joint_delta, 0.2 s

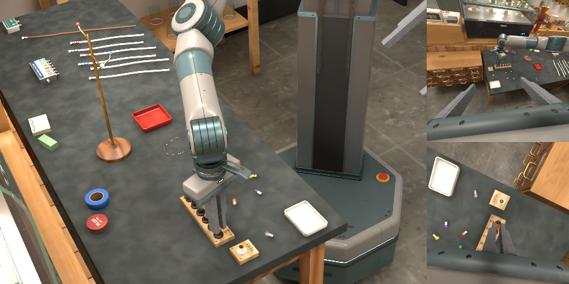R joints 66 7 -64 34 -121 82 143, 786 -149 846, 0 1 -100, 87 -49 -1, 10. L joints 52 44 -21 109 -90 89 2, 625 215 1206, 28 -68 -68, -77 -58 26, 128. Torso joints 818. Camera 1711 186 1898, -73 -26 -64, -27 96 -8

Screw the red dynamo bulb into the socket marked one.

R500503499503502502483508 L500500500501500500501500
